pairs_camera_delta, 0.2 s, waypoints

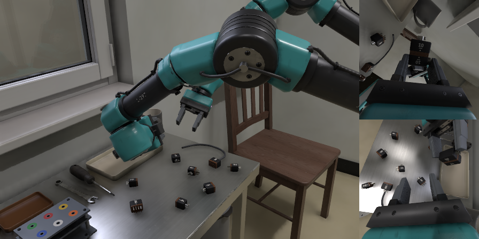R 24 12 1003, -42 85 -32, -91 -38 17, 45. L -77 31 957, 23 -14 96, -40 -92 -4, 45. Camera 1313, -3 -91 -41

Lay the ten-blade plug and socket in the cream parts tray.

R: position x=+19 y=+1 z=-1 rotation rx=+8.7 ry=+7.6 rz=-4.2 | L: position x=-16 y=+6 z=+16 rotation rx=-9.4 ry=-7.4 rz=+14.8 grip=-10
